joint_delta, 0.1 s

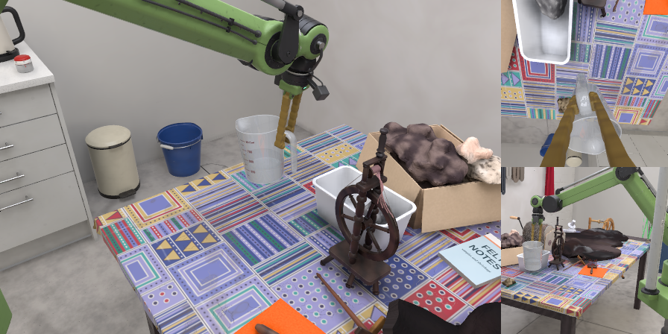R joints -47 43 116 9 92 73, 595 638 998, -15 7 -99, -45 -89 0, 18. Torso joints 266. Camera 694 -264 1494, -17 83 -53, 98 18 -2

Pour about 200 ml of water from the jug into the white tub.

R518511458466490506482
